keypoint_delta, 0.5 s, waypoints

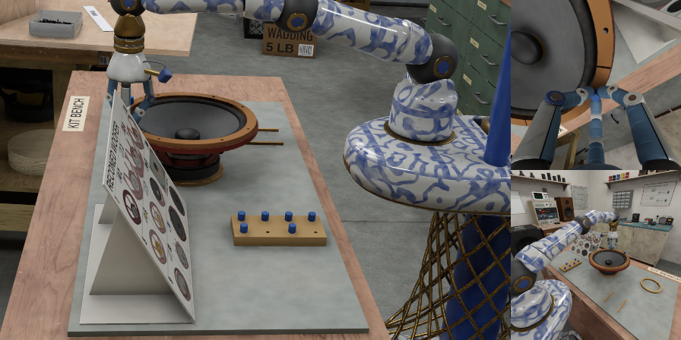R -215 640 1536, 0 100 -1, -87 0 -49, 8, tips 0 -12 145, 10 6 146, -11 7 145. Base. Camera 796, 3 43 90, 100 -7 0

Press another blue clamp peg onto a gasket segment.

R499499500505499502497499498t500499500i502501500m499501500
